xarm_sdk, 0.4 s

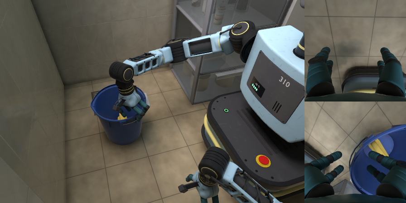R 510 -223 224, -12 12 -99, 70 -70 -17, 54, tips 19 -35 118, 19 35 118, -19 35 117, -19 -35 118. L 367 141 166, 0 0 -100, 0 -100 0, 112, tips 19 66 131, 19 -66 131, -19 -66 131, -19 66 131. Camera 609 366 912, -20 -67 -71, -96 29 0
right.set_servo_cartesian([510.2, -222.8, 223.9, -170.2, -0.1, 44.9])
right.set_gripper_position(411)
right.move_thumb(18.6, -35.1, 118.0)
right.move_index(18.6, 35.2, 117.7)
right.move_middle(-18.6, 34.7, 117.4)
right.move_ring(-18.6, -35.3, 118.0)
left.set_servo_cartesian([366.6, 141.2, 166.3, -179.9, 0.2, 0.1])
left.set_gripper_position(850)
left.move_thumb(18.6, 66.1, 131.0)
left.move_index(18.6, -66.1, 131.1)
left.move_middle(-18.6, -66.1, 131.1)
left.move_ring(-18.6, 66.1, 131.0)

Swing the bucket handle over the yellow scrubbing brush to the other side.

right.set_servo_cartesian([519.2, -224.3, 306.3, -174.2, -2.7, 45.0])
right.set_gripper_position(591)
right.move_thumb(18.6, -49.1, 131.0)
right.move_index(18.6, 45.2, 130.7)
right.move_middle(-18.6, 44.7, 130.4)
right.move_ring(-18.6, -45.2, 131.0)
left.set_servo_cartesian([366.6, 141.1, 166.4, -179.9, 0.1, 0.0])
